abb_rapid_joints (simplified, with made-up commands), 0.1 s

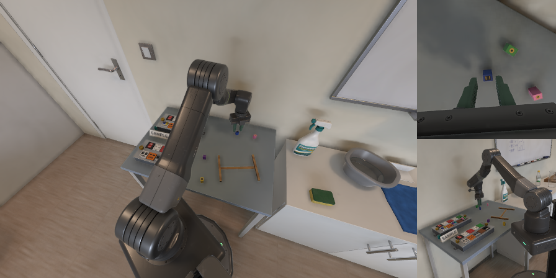R joints 68 66 55 0 59 143, 240 -636 50, 0 0 -100, -52 -86 0, 31. Torso joints 480. Base. Head -43 50. Camera -113 -57 737, 47 -44 -77, -69 -73 0
MoveAbsJ [68.4,65.8,55.0,-0.3,59.2,142.9], v10, fine, tool0;
g_MoveTo 31.0;
Set_torso [479.5];
Set_base [0.0,0.0,0.0];
Set_head [-43.4,49.8];

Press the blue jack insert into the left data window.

MoveAbsJ [68.4,66.1,54.7,-0.6,59.0,144.1], v40, fine, tool0;
Set_base [-0.1,0.0,0.0];
